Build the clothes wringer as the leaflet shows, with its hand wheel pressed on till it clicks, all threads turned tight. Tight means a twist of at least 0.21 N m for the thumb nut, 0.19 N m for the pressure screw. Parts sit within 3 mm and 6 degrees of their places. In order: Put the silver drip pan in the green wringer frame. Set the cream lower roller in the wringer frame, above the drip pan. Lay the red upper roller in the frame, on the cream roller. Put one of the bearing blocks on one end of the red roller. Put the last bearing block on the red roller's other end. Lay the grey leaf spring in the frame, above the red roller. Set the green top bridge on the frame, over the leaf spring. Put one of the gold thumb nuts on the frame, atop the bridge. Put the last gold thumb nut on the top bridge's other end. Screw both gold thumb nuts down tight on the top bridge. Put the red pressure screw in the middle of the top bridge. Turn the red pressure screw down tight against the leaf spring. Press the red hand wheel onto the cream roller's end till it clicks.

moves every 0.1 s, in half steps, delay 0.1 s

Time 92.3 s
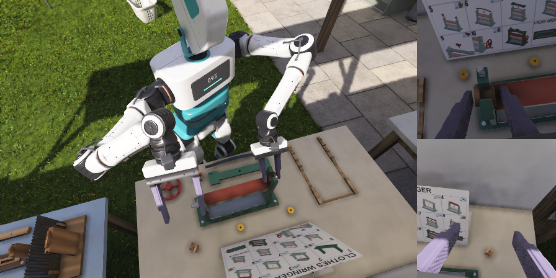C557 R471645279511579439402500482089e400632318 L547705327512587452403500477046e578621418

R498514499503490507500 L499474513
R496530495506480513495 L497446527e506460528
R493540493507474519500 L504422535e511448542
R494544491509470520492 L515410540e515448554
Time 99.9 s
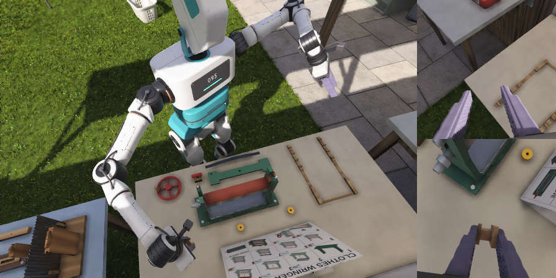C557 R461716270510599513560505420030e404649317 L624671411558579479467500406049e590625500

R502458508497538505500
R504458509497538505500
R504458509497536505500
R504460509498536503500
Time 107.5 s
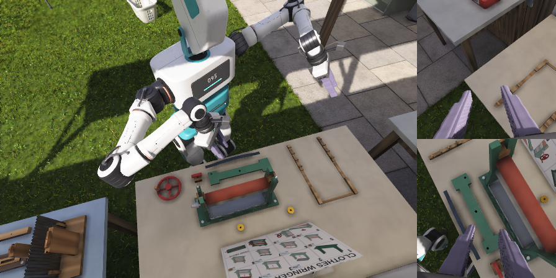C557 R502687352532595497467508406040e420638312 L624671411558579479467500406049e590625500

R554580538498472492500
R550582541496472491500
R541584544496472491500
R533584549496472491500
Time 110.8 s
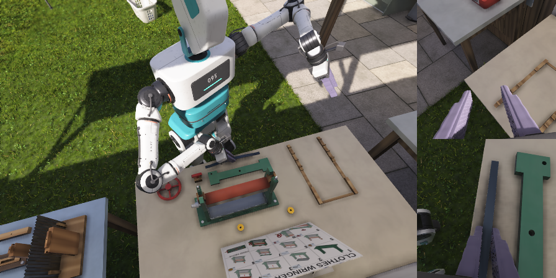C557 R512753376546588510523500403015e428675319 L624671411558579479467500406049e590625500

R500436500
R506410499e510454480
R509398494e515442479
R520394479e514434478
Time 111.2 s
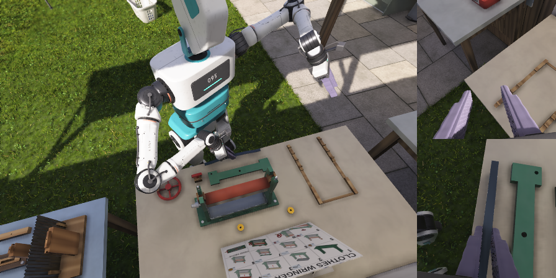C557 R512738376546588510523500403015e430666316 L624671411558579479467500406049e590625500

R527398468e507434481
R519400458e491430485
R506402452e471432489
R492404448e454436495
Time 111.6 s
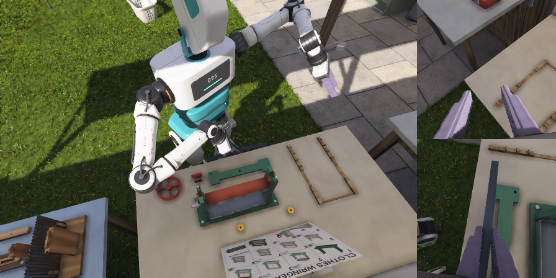C557 R516716368545589510523500403015e428651312 L625671411558579479467500406049e590625500

R480408445e436446500
R475414437e430454506
R479422428e437462510 Le500500500
R489430420
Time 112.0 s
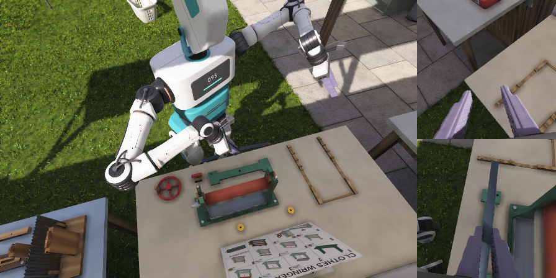C557 R512696355546588510523500403015e414641313 L624671411558579479466500406049e590625500

R497434411
R500442406
R499450403
R499472400
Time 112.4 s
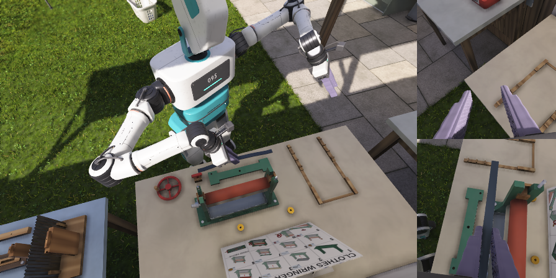C557 R511682336545588511523500403015e408638315 L624671411558579479467500406049e590625500

R500500406
R499532438
R499548471
R500534493
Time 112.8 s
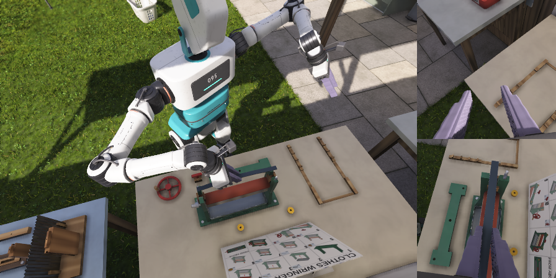C557 R511683320545588511523500403015e407640315 L624671411558579479466500406049e590625500

R500512500
hold
hold
R500514500
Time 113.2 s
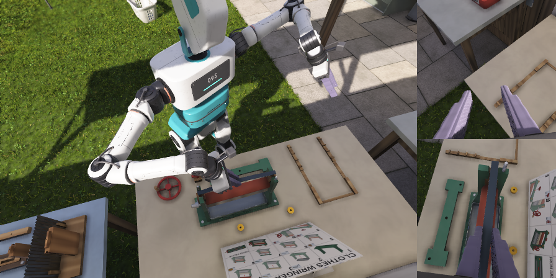C557 R511688319545589510523500403015e406641315 L624671411558579479467500406049e590625500

R500530500
R499536502
R499534502e494504501
R502534501
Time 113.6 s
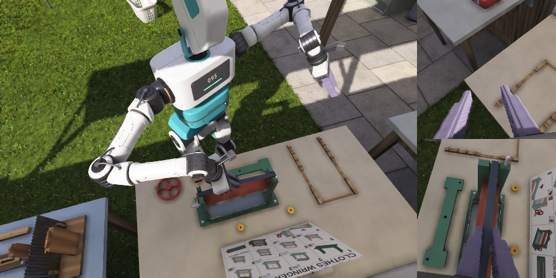C557 R511694319546588510522500403015e406643316 L624671411558579479467500406049e590625500

R502530501
R500518500
hold
R499500502
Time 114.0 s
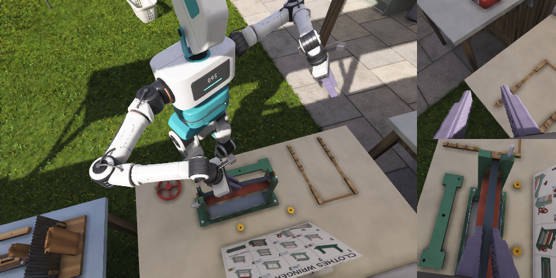C557 R511699319545588510523500403015e406644316 L624671411558579479467500406049e590625500

hold
R500502500500500500517
hold
hold
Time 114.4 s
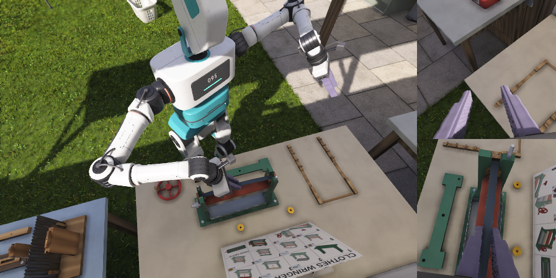C557 R511699319546588510523499403015e405644316 L624671411558579479467500406049e590625500

hold
hold
hold
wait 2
R487474499
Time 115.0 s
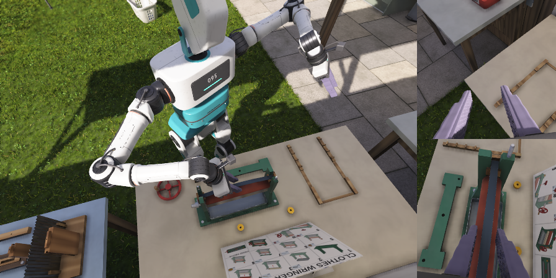C557 R511699319546588510523500403032e405644316 L624671411558579479467500406049e590625500

R476452501502500501508
R481452531
R494474562500500504515
R515508578
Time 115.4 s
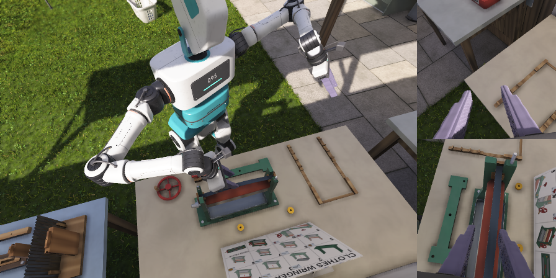C557 R507691326544589510522500403047e403642316 L624671411558579479467500406049e590625500

R530540580500500504507
R538560575500500504500
R538568571500500504506e564516484
R539570567500500504500
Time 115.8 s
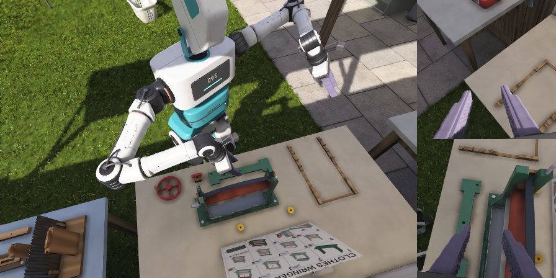C557 R515702342541591509522500402060e416644313 L624671411558579479467500406049e590625500

R539574562
R537580558499502502500
R531584552500502504500
R525588544500500504500
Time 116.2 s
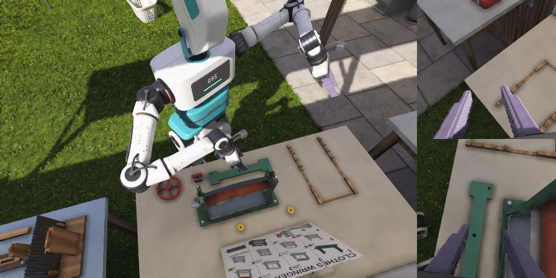C557 R523719355538592509521500402060e432653312 L624671411558579479467500406049e590625500

R519590531498500503500
R510580518e526538511
R505560508
R501532503500500500500
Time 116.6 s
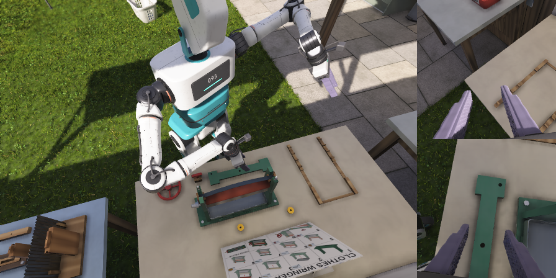C557 R526736360537593508521500402060e439661314 L624671411558579479467500406049e590625500

hold
R501500498
hold
R497502498
R483518497
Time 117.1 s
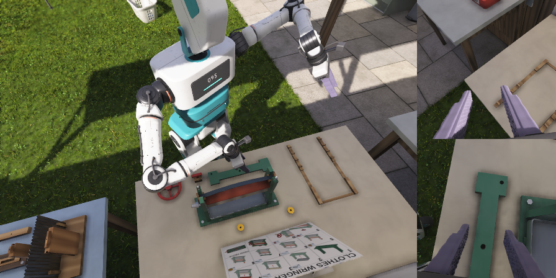C557 R526738360536593508521500402060e439662315 L624671411558579479467500406049e590625500

R468536494
R471548494
R480554494
R489554498
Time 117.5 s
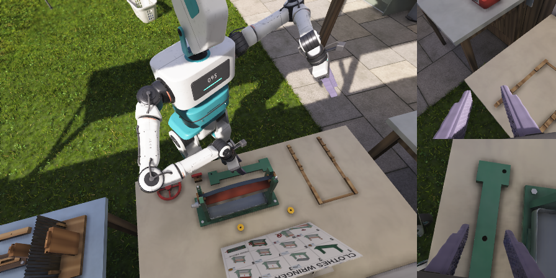C557 R521745359536593508521500402060e434665315 L624671411558579479466500406049e590625500

R497546501
R500526500
R500508500
hold
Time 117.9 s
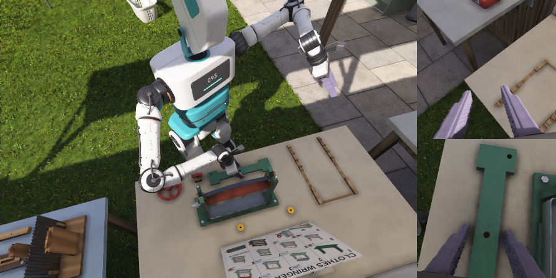C557 R519754358536593508521500402060e433670317 L624671411558579479467500406049e590625500

R500500500500500500460
R500498500500500500460
R500498500500500500460
hold
R500500500500500500461
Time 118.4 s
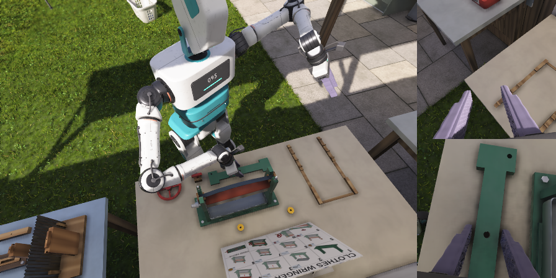C557 R519754358536593508521500402040e433670317 L624671411558579479467500406049e590625500

hold
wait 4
R500470500e503480492
R500438500
R504408500
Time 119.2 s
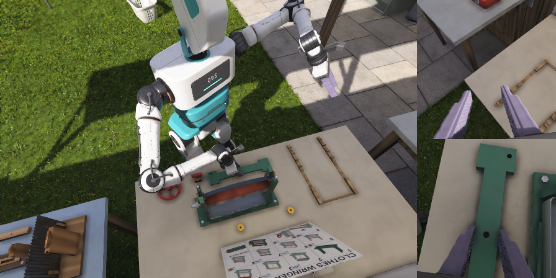C557 R519750358536593508521500402040e433666315 L624671411558579479467500406049e590625500

R503390499
R500384496
R499386494501500498500e493438489
R497390489e489436491
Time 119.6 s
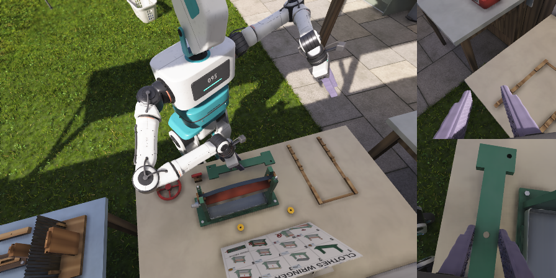C557 R519728358536593508521500402040e432654312 L624671411558579479467500406049e590625500

R498390485
R496390476
R496392469
R494396461
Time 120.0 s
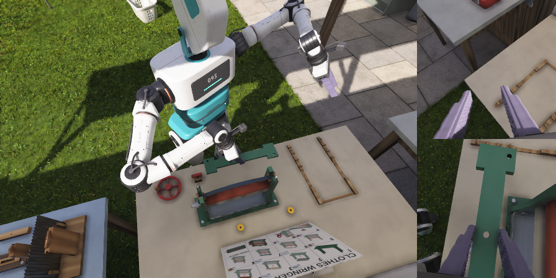C557 R518704354536593508522500402040e428643312 L624671411558579479467500406049e590625500

R490402451
R488408440499498497500
R486416432
R483426421e470474507
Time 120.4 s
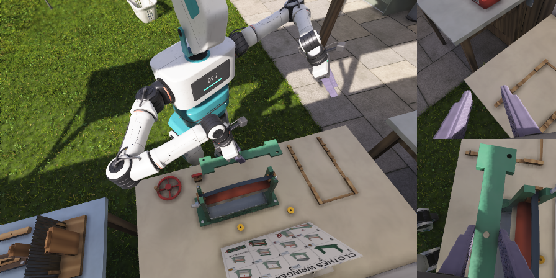C557 R516684342536593509523500403040e421636312 L624671411558579479467500406049e590625500

R483440414e470478507
R482472411
R481504417
R487532445
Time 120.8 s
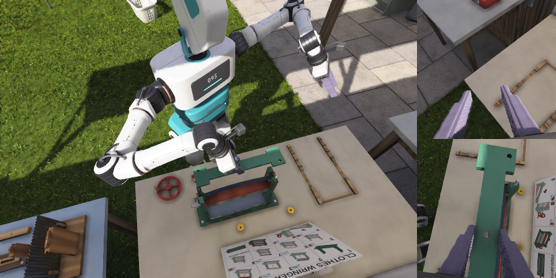C557 R512675324537593509523500403040e415635313 L624671411558579479466500406049e590625500

R495546478
R499532497499500502500
hold
hold
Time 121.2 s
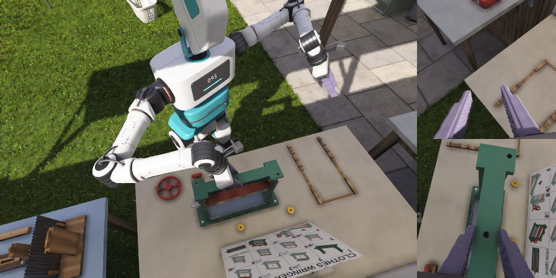C557 R511682319536593508523500403040e413637314 L624671411558579479467500406049e590625500

hold
hold
hold
R500510500501500498500
R500524500
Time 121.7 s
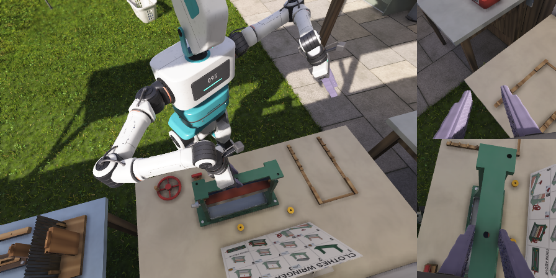C557 R511683319536593509523500403040e413638314 L624671411558579479467500406049e590625500

R499524502
R499516502
R500506500
hold
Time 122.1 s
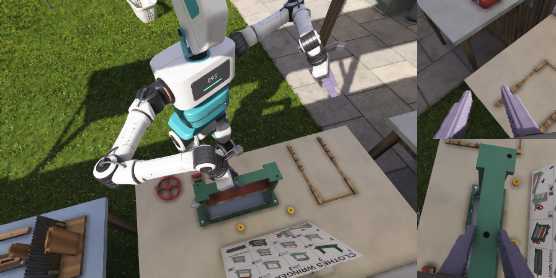C557 R511688319536593509523500403040e412640314 L624671411558579479467500406049e590625500

hold
R499498502
hold
R499506502
R500514500
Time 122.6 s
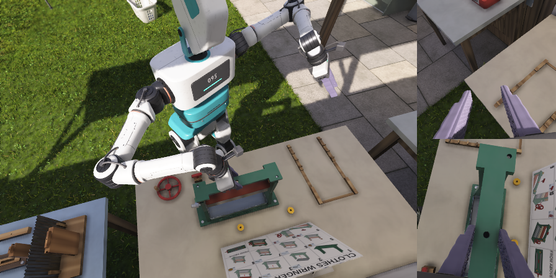C557 R511688319536593509523500403040e412640314 L624671411558579479467500406049e590625500

R500520500
R500518500
R500510500
hold
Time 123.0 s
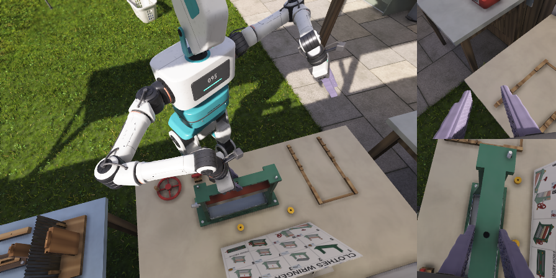C557 R511693319536593509523500403040e412641314 L624671411558579479467500406049e590625500

hold
R500502500500500500514
hold
hold
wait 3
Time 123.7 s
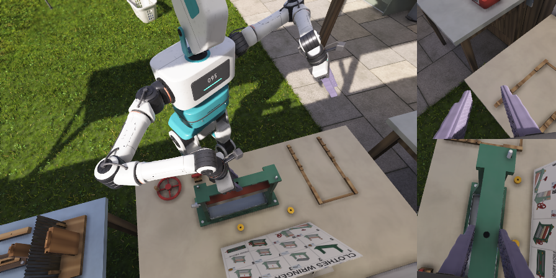C557 R511693319537593508523500403040e412641314 L624671411558579479467500406049e590625500

hold
hold
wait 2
R489474498
R480450490499500502500
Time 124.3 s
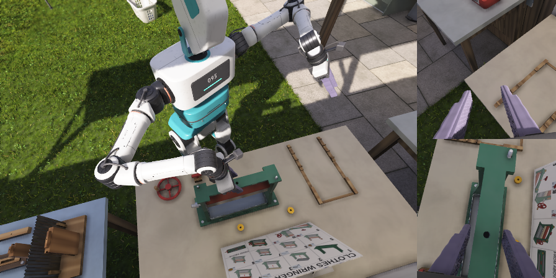C557 R510691319536593509523500403054e411641314 L624671411558579479467500406049e590625500

R488448462499500506500
R505464432498500511500
R518486415498500515500
R525510412496500514497e565484491
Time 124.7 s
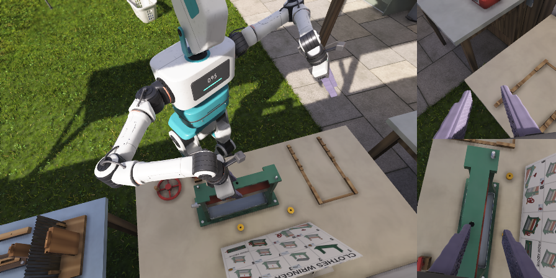C557 R510683306530595508523501403054e418637313 L624671411558579479467500406049e590625500

R522546427496500514500
R514576443494500513500
R508596460494500513500
R505602473494500513500
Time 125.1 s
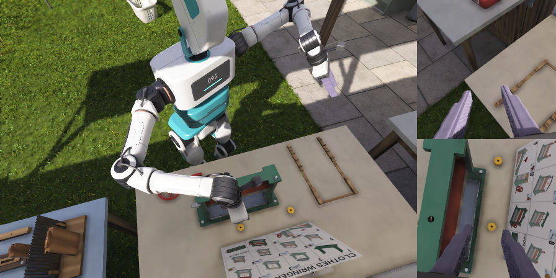C557 R514697293520598506523501403051e429640312 L624671411558579479467500406049e590625500

R503602480494500513500
R502602485495500511500
R500604488495502511500
R498604492495502511500
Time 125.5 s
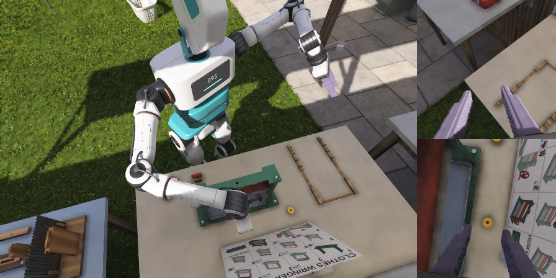C557 R514717290511599503523501403051e434645312 L624671411558579479467500406049e590625500

R497602493496500514500
R499596494497500512500
R499580497496500510500
R498558499
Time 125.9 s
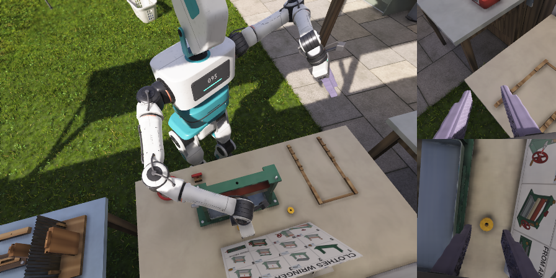C557 R514738289502600501523501403051e443654313 L624671411558579479467500406049e590625500

R500530500
hold
R500500500
hold
R500502500499500502500
